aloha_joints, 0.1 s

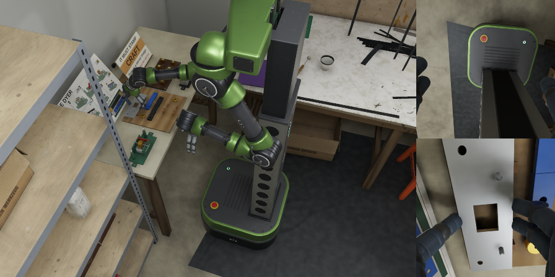R joints -21 22 64 -17 -48 -153, 639 -38 811, 0 0 -100, -100 -2 0, 52, tips 0 -34 144, 12 35 147, -12 35 146. L joints -8 -39 137 40 -90 100, 222 132 902, 0 0 -100, 0 -100 0, 125, tips 0 71 145, 12 -71 147, -12 -70 147. Torso joints 692. Base. Camera -238 1089 2369, 23 -54 -81, -94 -34 -4
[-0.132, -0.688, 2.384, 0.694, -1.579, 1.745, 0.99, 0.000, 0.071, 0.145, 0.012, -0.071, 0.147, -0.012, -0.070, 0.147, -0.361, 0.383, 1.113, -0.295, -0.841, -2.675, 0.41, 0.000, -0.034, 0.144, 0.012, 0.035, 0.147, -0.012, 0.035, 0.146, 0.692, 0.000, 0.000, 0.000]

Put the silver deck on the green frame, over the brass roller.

[-0.132, -0.689, 2.385, 0.694, -1.579, 1.744, 0.99, 0.000, 0.071, 0.146, 0.012, -0.070, 0.147, -0.012, -0.070, 0.147, -0.377, 0.364, 1.215, -0.288, -0.924, -2.685, 0.29, 0.000, -0.010, 0.138, 0.012, 0.013, 0.142, -0.012, 0.014, 0.142, 0.692, 0.000, 0.000, 0.000]
